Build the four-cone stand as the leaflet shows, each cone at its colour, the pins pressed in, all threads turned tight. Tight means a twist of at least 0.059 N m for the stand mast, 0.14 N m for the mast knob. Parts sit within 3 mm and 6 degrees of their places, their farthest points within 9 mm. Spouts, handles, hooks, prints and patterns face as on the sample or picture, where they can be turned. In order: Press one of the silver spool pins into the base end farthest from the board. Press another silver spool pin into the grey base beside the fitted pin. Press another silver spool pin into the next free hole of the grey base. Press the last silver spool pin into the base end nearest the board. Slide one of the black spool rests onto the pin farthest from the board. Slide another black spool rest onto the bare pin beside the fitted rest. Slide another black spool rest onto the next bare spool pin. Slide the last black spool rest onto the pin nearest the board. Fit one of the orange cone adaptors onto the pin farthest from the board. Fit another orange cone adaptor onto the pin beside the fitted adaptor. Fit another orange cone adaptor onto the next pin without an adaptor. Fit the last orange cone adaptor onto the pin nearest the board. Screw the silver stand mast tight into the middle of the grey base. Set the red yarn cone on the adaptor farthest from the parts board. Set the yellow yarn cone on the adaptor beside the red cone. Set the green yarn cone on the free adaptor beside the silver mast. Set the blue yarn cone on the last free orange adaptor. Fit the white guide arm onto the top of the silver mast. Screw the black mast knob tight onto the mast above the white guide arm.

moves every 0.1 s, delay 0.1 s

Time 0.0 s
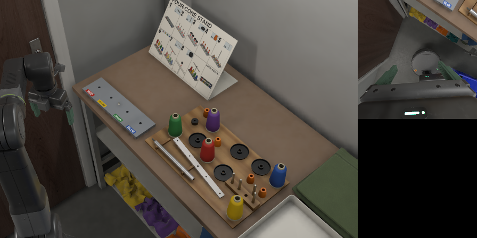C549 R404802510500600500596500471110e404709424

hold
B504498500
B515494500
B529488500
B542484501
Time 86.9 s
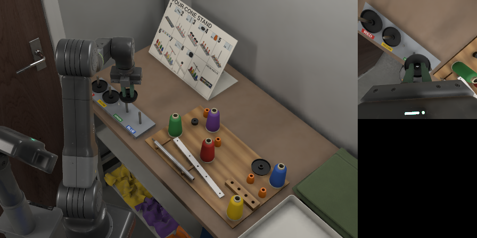C549 R456838571501600499600499493018e435724499

R496508502
hold
R500500499
hold
hold
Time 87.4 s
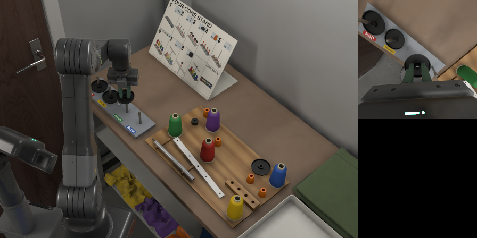C549 R455840572500600500600500493018e435725501

hold
R501499498
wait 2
R501500499
hold
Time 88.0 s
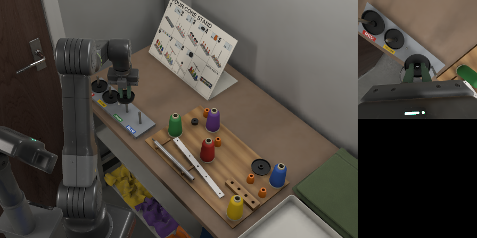C549 R456840571500600500600500493018e435725501

R500499499
R500501499
R500505499
R500508499
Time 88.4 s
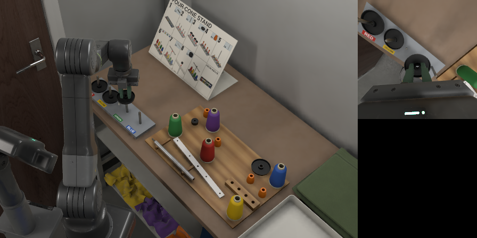C549 R456841571500600500600500493018e435725502

R500509499
R500508499501499500500
R500508499
R500511499
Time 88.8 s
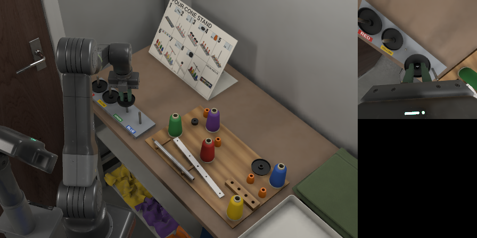C549 R456845571500600500600500494018e435727503

R500515499
R500518499
R500519499
R500519499
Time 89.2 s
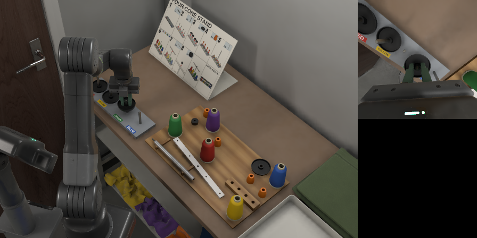C549 R456853571500600500600500494018e435730508

R500519499
R500516499
R500512499
R500506499
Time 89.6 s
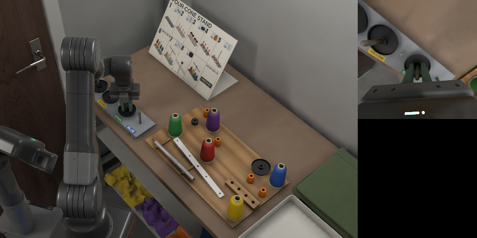C549 R456860571500600500600500494018e435733512

R500502499
hold
R500500499
hold
hold
R500500499500500500515
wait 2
